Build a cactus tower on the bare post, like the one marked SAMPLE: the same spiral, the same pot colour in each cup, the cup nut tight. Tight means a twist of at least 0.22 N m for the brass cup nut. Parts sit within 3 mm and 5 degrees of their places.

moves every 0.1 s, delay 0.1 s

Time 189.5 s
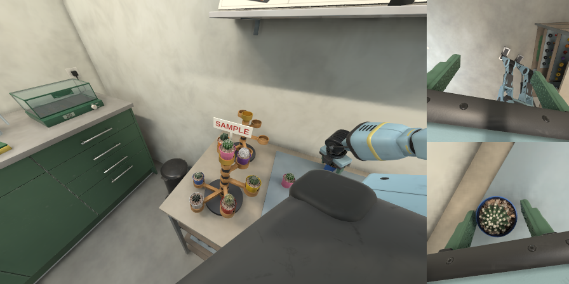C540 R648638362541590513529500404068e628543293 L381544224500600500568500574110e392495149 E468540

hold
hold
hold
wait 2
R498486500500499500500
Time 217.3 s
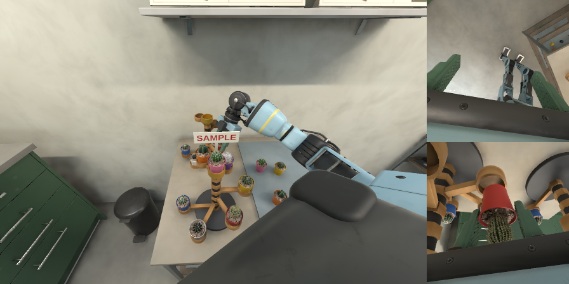C540 R504607365463590477552500415051e577577324 L381544224500600499568500574110e393495148 E468540

R500508500
R500507500
R500508500
R500509500
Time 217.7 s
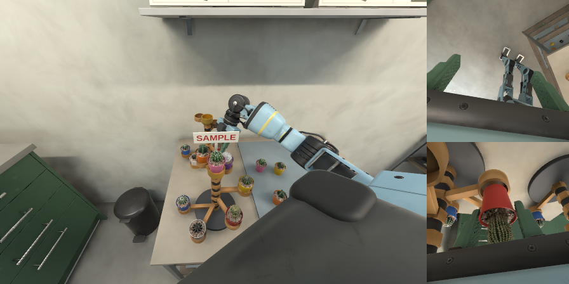C540 R504610365462590477552500415051e577578324 L381544224500600499568500574110e393495148 E468540

R500510500
R500508500
R500507500
hold
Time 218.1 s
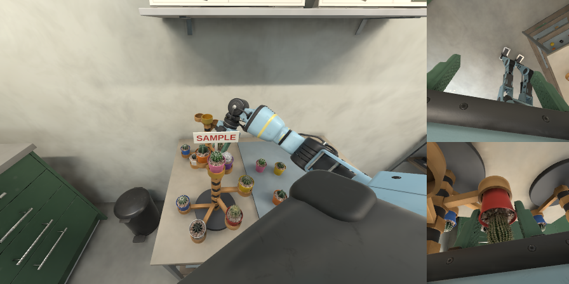C540 R504614365462590477552500415051e577579323 L381544224500600499568500574110e393495148 E468540

hold
hold
R500501500500500500513
hold
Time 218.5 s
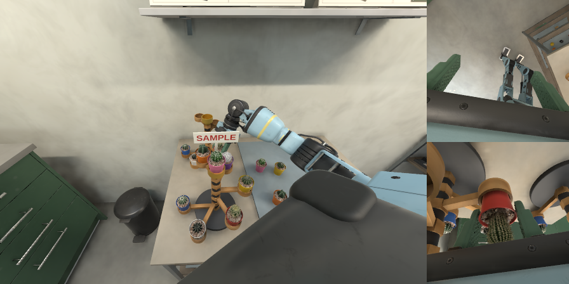C540 R504615366463590477552500415056e577579323 L381544224500600499568500574110e393495148 E468540

hold
hold
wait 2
R504486502
R508472504
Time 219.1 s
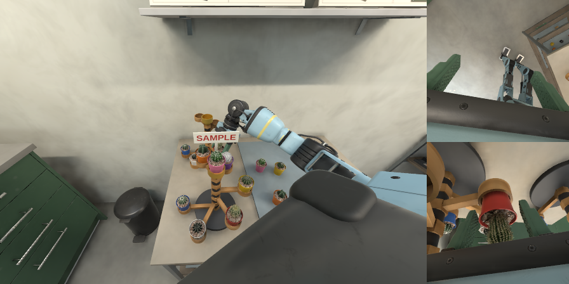C540 R505613366463590477552500415064e577579323 L381544224500600499568500574110e393495148 E468540

R512463506500499500500
R518466505500497499500
R534480503500492500500
R550497499500486500500e530487494
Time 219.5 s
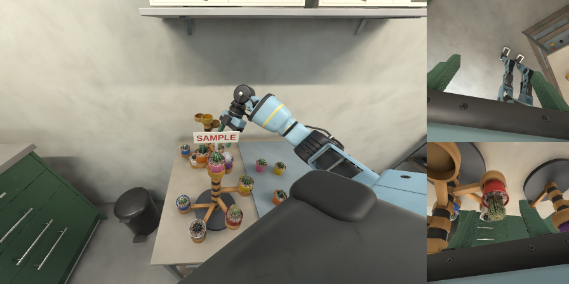C540 R514600368464590476557500418064e581572325 L381544224500600499568500574110e393495149 E468540

R560510496500482500500e535488490
R562513496500480500503
R563516496500480499500
R562516496500480499500
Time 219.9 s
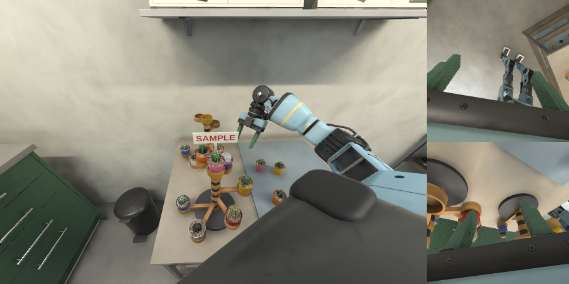C540 R536605367471590468575500434067e592569322 L381544224500600499568500574110e392495149 E468540

R563516496501480500500
R562516496501480500500
R561515496500481499500
R558515496500482499500
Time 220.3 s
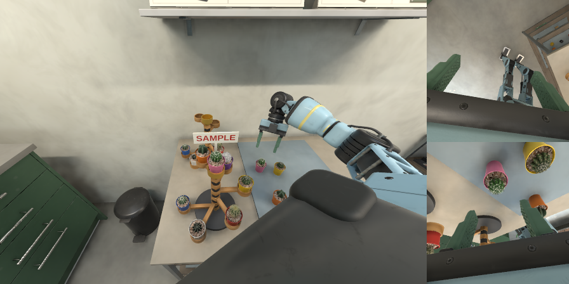C540 R566612365483590461592500462067e605565315 L381544224500600500568500574110e392495149 E468540

R547512497501485500500
R534508498501489500500
R517504499500494499500
R505502500
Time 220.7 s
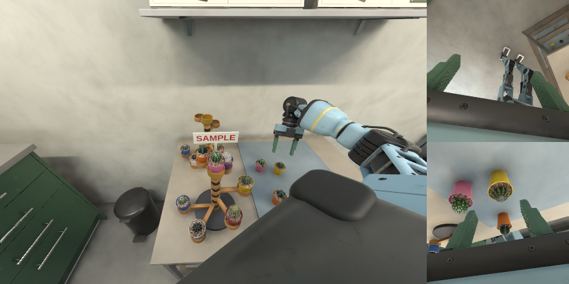C540 R582616364490591459597500477067e609563313 L381544224500600500568500574110e392495149 E468540

R500501501500499500500
R500500500
hold
R499501499
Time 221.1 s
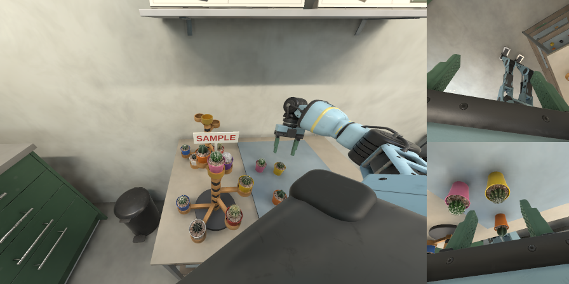C540 R582616364491591459598500478067e609563313 L381544224500600499568500574110e392495149 E468540

R498511494
R498523488
R497532484
R497536484500501500500
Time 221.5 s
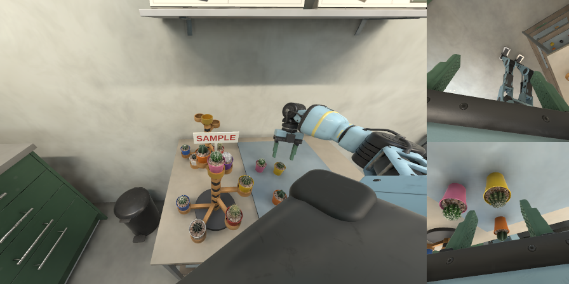C540 R581625359491591459598500478067e611564310 L381544224500600499568500574110e392495149 E468540

R498533489
R499527495
R499515498
R500505499
